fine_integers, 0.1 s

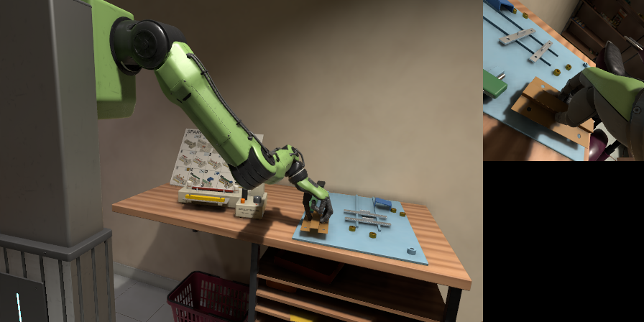R 415 -534 868, 0 -3 -100, -6 -100 3, 21, tips 14 31 125, 24 67 125, 6 68 125, -10 42 57. Base. Camera -548 -543 1235, 94 26 -20, 28 -96 4
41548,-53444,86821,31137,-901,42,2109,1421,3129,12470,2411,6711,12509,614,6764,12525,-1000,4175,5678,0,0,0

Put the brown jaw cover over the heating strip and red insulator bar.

39851,-51251,89014,30560,1494,372,653,1553,4634,12019,2307,5891,12286,561,6047,12278,-998,4209,5605,-19,0,-6
